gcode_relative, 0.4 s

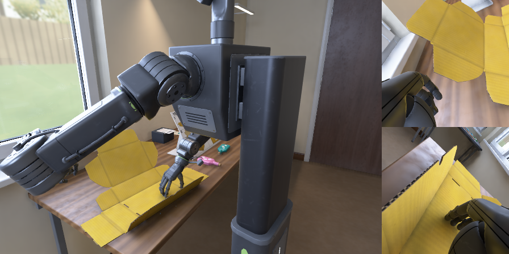R 294 -25 14, 6 1 -100, 10 100 1, 78, tips 14 -4 103, 18 86 105, 3 86 105, -11 86 102, -23 84 88. L 501 296 135, -13 -3 -99, -63 77 6, 31, tips 13 -10 91, 13 -69 91, 5 -37 62, -9 -34 55, -18 -32 50. Base. Camera -310 551 552, 63 -72 -29, -76 -65 -1

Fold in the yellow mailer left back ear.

T1 G91 G1 X-0.3 Y0.3 Z0.1 A0.0 B0.0 C0.0 S75.6
T2 G91 G1 X-13.6 Y15.9 Z-33.8 A0.9 B-5.7 C-8.2 S31.3
